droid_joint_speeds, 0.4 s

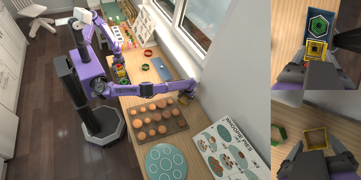R joints 108 37 38 43 -22 -79 -6, 667 -449 903, 16 6 -98, 35 -94 0, 94. L joints 132 42 56 138 -49 -55 -7, 312 47 939, -5 -35 -94, -99 16 0, 69. Torso joints 702. Base. Camera -15 -883 1928, 28 53 -80, 89 -46 0

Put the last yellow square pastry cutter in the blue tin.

[-0.04, 0.00, 0.00, 0.00, -0.01, 0.05, -0.02, 0.00, -0.04, -0.02, -0.05, 0.01, -0.10, 0.06, 0.00, 0.41, 0.000, 0.000, 0.000, 0.000]
